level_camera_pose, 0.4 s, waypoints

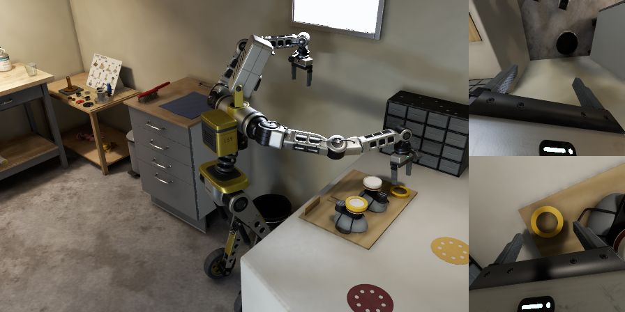R 699 1067 1607, 9 99 -12, -77 0 -64, 99. L 312 788 2108, 0 100 0, -51 0 86, 110. Base. Camera 1160, -2 50 86, 100 4 0
R675767652509599488423500436099 L578697777500600500449500586110 B500500500

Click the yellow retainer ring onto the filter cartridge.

R676783652513598487430500429099
